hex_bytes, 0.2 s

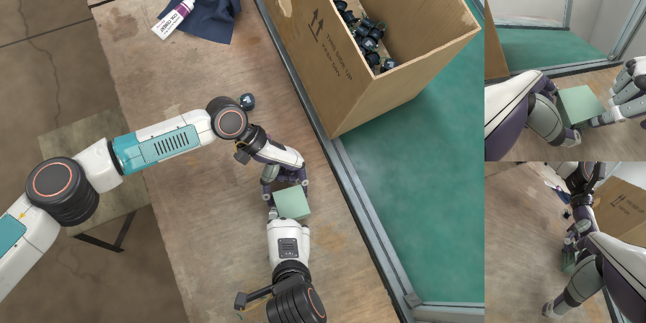R 58 877 114, 0 99 17, -2 -17 98, 65, tips 15 -10 122, 16 103 119, 6 36 87, -9 32 78, -19 32 71. L 89 890 202, 11 71 -70, -97 -6 -22, 33, tips 15 -9 122, 15 -81 123, 6 -32 73, -8 -29 66, -17 -31 59. Camera 914, -1 95 30, 100 1 0

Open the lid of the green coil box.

80080D7C08008008004E1800800800800800800800800800800800800800800800800800800800800800CEE7F17FE7F68008008008008008007FC7F87EF800800800
